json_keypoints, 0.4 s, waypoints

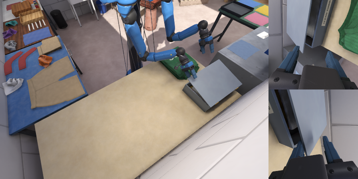R 639 -75 986, 80 -14 -58, 57 -10 81, 50. L 589 218 1028, 64 -12 -76, -75 13 -65, 71. Base. Camera 773 -789 1792, -41 32 -85, 69 72 -6
{"right": {"points": [543.0, -58.0, 1056.0, 619.1, -71.6, 957.9, 659.0, -78.8, 1014.5]}, "left": {"points": [511.8, 232.2, 1118.4, 555.1, 223.9, 997.9, 622.8, 211.9, 1057.2]}, "base": [0.0, 0.0, 0.000]}

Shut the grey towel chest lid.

{"right": {"points": [537.3, -57.5, 1026.5, 611.9, -70.4, 927.1, 652.5, -77.9, 982.7]}, "left": {"points": [512.3, 231.8, 1118.5, 554.6, 223.9, 997.6, 622.7, 211.7, 1056.4]}, "base": [0.0, 0.3, 0.000]}
